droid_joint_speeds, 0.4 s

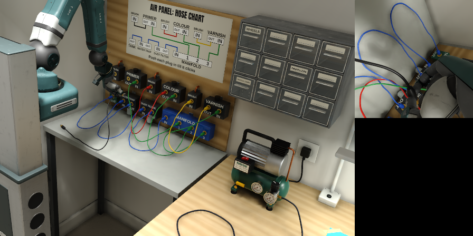R joints -3 27 143 -26 -85, 464 -9 211, 45 -57 -68, 36 82 -45, 3, tips 18 34 106, 18 58 108, 7 45 63. Torso joints 770. Camera -746 -1068 897, 77 47 -43, 56 -82 10

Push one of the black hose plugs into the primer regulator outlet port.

[-0.36, 0.18, -0.64, 0.60, -0.30, 1.00, 0.000, 0.000, 0.000, 0.000, 0.000, 0.000, 0.000, 0.000, 0.000, 0.000]
